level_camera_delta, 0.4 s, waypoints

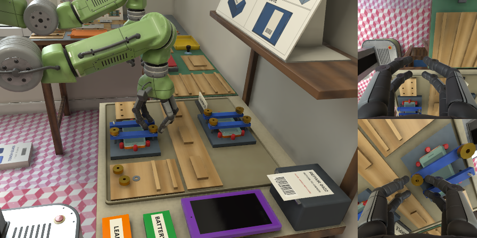R -43 446 706, 0 100 0, -94 0 33, 31, tips 18 -24 147, 18 24 146, -18 23 146, -18 -23 147. L -130 391 1037, 0 100 0, 99 0 17, 21, tips 19 19 147, 18 -18 146, -18 -18 146, -18 18 146. Base. Camera 512, 3 52 85, 100 -5 0

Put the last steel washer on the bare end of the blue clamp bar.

R499489490500500499490t500505500i500495500m500496500r500505500 L500500500t500500500i500500500m500500500r500500500 B500500500
